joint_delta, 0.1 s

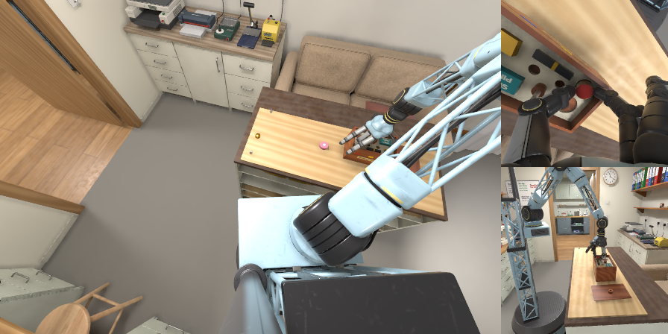R joints 56 44 15 110 -12 34 -139, 498 -398 134, -4 12 -99, -27 96 13, 31, tips 0 -28 176, 30 111 168, 0 26 179, -30 111 168. Torso joints 662. Camera 1 200 952, 43 -2 -90, -5 -100 0

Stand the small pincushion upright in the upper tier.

R501498501499501503499501t500500500i500500500m500501500r500500500
